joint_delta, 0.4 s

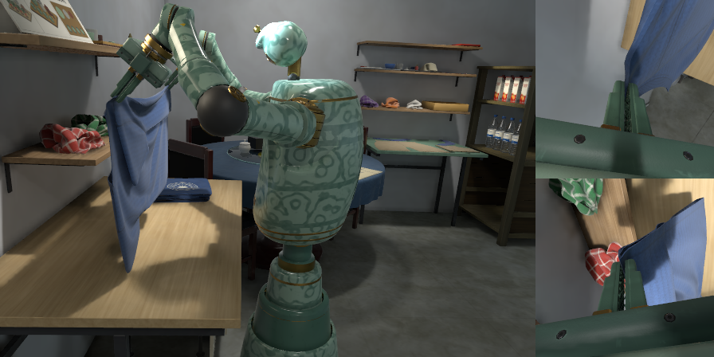R joints 89 61 -39 115 125 -135 2, 478 -338 1321, 65 1 -76, -76 0 -65, 4. L joints 106 58 -59 117 124 -126 8, 477 283 1322, 64 0 -77, -77 -1 -64, 4. Torso joints 389. Base. Camera 186 1241 1397, -6 -96 -26, -100 5 5

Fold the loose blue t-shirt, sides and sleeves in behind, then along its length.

R500500500501500499500496 L501501500500500499501496 B500500500
